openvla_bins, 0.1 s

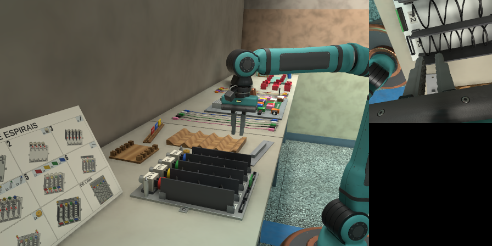R 177 27 1095, -2 96 27, -95 -10 30, 16. Base. Camera 1348, 2 -96 -27

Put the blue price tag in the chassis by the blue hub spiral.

118 121 143 128 128 128 37 128 128 128
